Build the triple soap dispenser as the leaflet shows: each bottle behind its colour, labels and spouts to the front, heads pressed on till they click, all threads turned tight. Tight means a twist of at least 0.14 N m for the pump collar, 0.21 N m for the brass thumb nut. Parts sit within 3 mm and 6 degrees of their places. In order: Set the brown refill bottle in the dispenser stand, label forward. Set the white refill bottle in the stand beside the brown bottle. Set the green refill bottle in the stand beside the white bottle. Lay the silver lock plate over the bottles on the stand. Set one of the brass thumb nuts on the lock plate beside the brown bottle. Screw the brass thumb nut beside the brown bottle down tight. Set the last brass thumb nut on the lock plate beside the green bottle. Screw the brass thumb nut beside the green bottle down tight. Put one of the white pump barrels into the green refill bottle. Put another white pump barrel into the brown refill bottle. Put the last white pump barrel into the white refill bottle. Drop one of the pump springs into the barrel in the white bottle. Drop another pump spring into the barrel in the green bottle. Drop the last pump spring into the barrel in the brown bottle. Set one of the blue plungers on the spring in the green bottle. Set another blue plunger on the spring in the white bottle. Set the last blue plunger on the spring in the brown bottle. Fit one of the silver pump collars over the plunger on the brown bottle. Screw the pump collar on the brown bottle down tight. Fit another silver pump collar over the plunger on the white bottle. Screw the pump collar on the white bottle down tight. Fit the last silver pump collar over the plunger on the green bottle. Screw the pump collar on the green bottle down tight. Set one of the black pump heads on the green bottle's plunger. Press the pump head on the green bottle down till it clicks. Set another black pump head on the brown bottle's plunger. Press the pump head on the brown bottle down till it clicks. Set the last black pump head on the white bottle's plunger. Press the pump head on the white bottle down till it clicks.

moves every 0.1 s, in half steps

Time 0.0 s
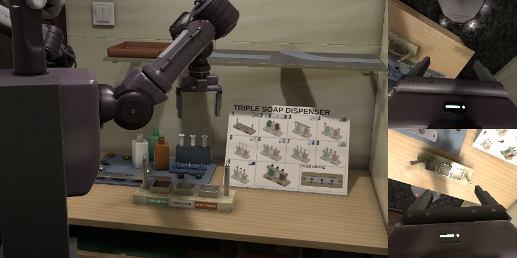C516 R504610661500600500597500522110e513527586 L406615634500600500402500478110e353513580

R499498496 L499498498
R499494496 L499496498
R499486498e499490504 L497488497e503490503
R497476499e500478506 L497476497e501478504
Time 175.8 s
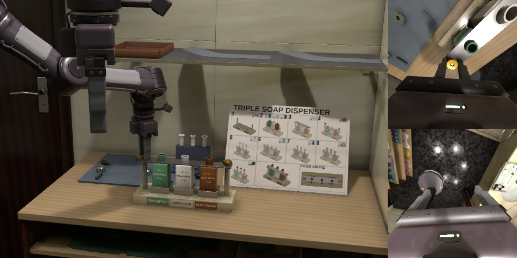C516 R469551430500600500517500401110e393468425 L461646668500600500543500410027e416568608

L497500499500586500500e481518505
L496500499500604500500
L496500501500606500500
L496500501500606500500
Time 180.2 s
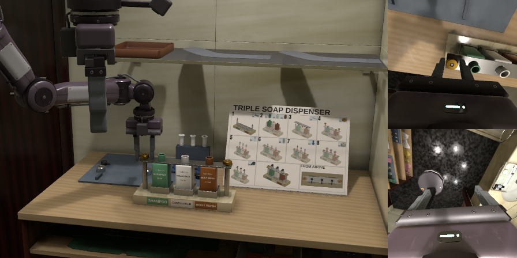C516 R469551431500600500517500401110e393468426 L461647668500600500600500500037e390583617

L497498499500396500500
L498498501500396500500
L498498501502396499500
L498500501502396499500
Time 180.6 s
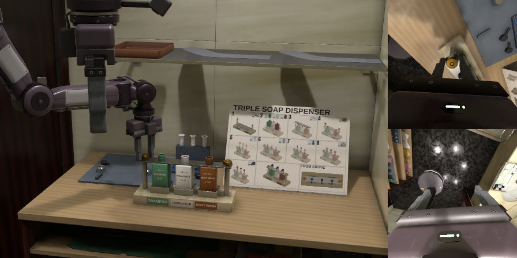C516 R469551430500600500517500401110e393468426 L461647668500600500569500573037e389585613

L498500501500396500500
L497498499500396500500
L498498501500396500500
L496500501500394500500
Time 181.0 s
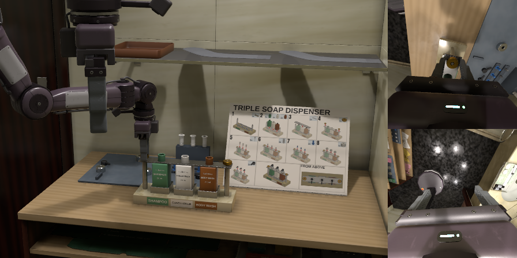C516 R469551430500600500517500401110e393468426 L461647668501600500494500600037e390586611

L498498501500396500500
L498498501500396500500
L498498501500396500500
L497500499500396500500e530484500
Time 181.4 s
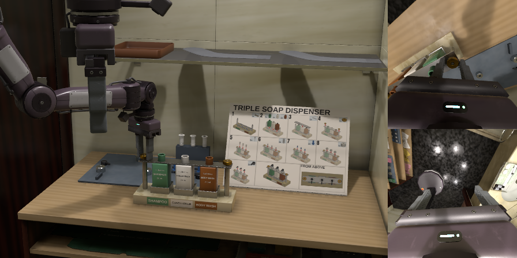C516 R469551430500600500517500401110e393468426 L461647668500600501423500564037e393585610

L497500499500396500500
L498498501500396500500
L496498501500396500500
L496498501500396500500
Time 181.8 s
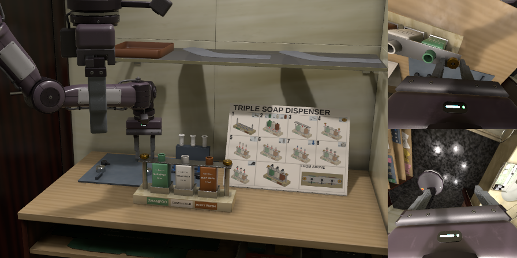C516 R469551430500600500517500401110e393468425 L461647668500600500401500489037e400581610

L496498501500396500500
L497498499498396501500
L497498499498396501500
L498498501501396502500
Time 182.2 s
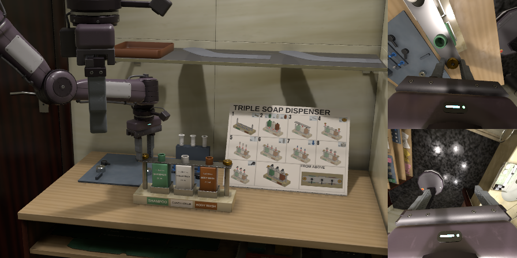C516 R469551430500600500517500401110e393468425 L461647668500600500440500420037e408575609

L497498499501396502500
L497498499500396500500
L496498501500396500500
L498498501500396500500
